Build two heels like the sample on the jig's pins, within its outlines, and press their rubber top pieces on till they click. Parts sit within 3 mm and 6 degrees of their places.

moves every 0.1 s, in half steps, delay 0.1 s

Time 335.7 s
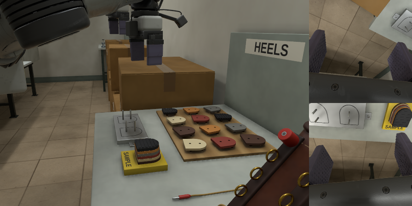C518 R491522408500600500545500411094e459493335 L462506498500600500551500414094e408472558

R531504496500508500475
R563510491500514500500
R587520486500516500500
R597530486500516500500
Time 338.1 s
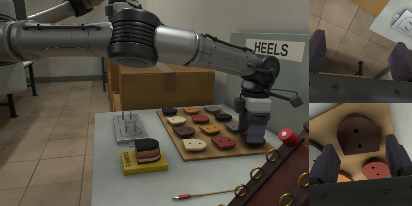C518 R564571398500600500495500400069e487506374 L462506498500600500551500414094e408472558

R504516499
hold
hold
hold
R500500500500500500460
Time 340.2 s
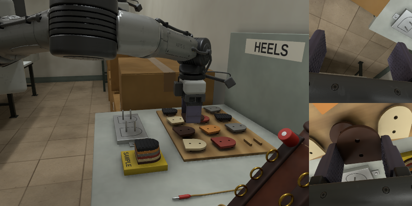C518 R520561406501600500507500400056e470500344 L462506498500600500551500414094e408472558

R387500521500490502500
R388504519500490502500
R388510519500490500500
R394516518500490500500
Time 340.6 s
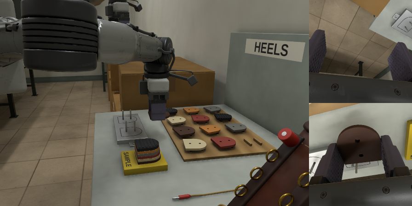C518 R496561410500600500514500401056e464504337 L462506498500600500551500414094e408472558

R408522517500490502500
R436520511502492502500
R470510506
R494502501500498500500
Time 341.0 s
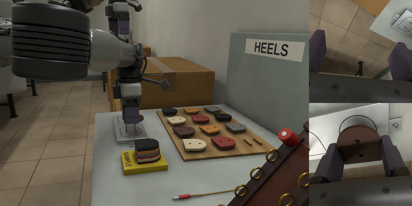C518 R479565413500600500520500402056e461506335 L462506498500600500551500414094e408472558

hold
hold
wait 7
R498500502
R493502503
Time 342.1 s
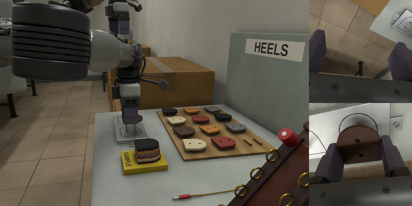C518 R479565413500600500521500402056e461506335 L462506498500600500551500414094e408472558

R491504502
R494508501
R498510502
R500510500
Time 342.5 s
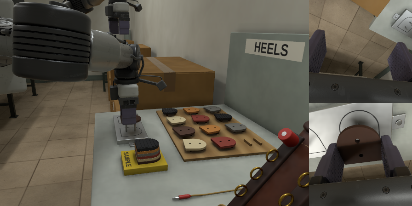C518 R478566414500600500521500402056e461506335 L462506498500600500551500414094e408472558

R500512500
R500512500
R500512500
R500512500
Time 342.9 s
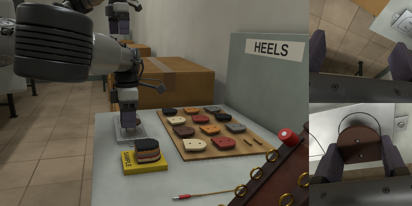C518 R478568414500600500521500402056e462507335 L462506498500600500551500414094e408472558

R500512500
R500510500
R500510500
R500512500
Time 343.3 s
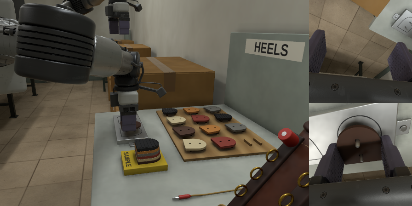C518 R478571414500600500521500402056e462507335 L462506498500600500551500414094e408472558

R500512500
R500510500
R500510500
R500512500
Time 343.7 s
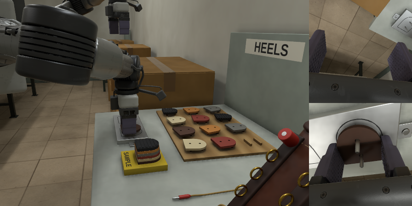C518 R478573414500600500521500402056e463507336 L462506498500600500551500414094e408472558

hold
hold
R500500500
hold
R500500500500500500511
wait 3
